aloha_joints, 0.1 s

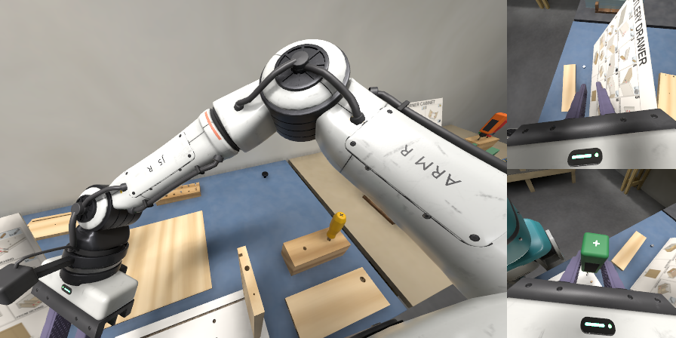R joints 111 -16 -119 84 -8 45 90, 218 237 188, -55 45 -70, 62 78 1, 42. L joints 126 60 -128 109 -93 111 -30, 375 461 243, -20 55 -81, 94 34 0, 24. Torso joints 388. Base. Camera 150 -27 567, 74 -23 -64, -30 -95 0
[2.204, 1.048, -2.234, 1.900, -1.614, 1.936, -0.525, 0.18, 1.936, -0.271, -2.072, 1.459, -0.135, 0.790, 1.570, 0.33, 0.388, 0.000, 0.000, 0.000]

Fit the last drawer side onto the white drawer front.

[2.204, 1.048, -2.234, 1.896, -1.615, 1.936, -0.529, 0.18, 1.933, -0.278, -2.086, 1.468, -0.138, 0.766, 1.584, 0.25, 0.387, 0.000, 0.000, 0.000]
